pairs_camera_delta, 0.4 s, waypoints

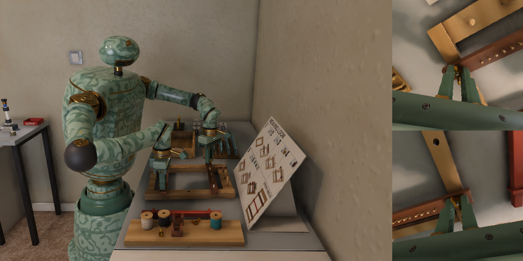R -123 203 1085, -1 94 33, -6 33 -94, 13. L 58 130 1301, -1 95 32, -62 24 -75, 13. Base. Camera 602, 1 -95 -32

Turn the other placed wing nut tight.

R: position x=-1 y=+1 z=+0 rotation rx=+0.0 ry=+2.3 rz=+0.8 grip=-12 | L: position x=+0 y=+0 z=+1 rotation rx=+0.4 ry=+2.6 rz=+0.6 grip=-12 | base forward=+0 left=+0 turn_left=+0.0
